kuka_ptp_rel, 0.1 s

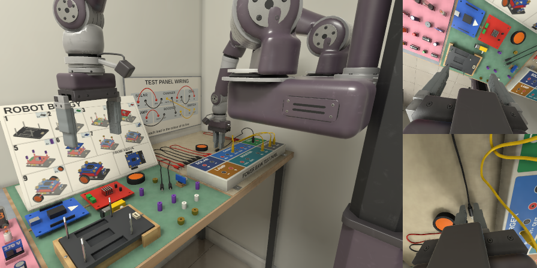R joints 1 64 24 75 0 18 80, 478 -194 26, -1 0 -100, -99 -17 1, 19. L joints 41 12 37 105 0 25 -23, 309 401 233, 1 0 -100, 30 -95 0, 94. Torso joints 832. Base. Camera -158 550 358, 68 -68 -27, -70 -71 1

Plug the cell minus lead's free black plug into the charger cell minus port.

R: PTP_REL {A1 0.07, A2 0.43, A3 -0.06, A4 -0.39, A5 0.92, A6 -0.06, A7 -0.91}
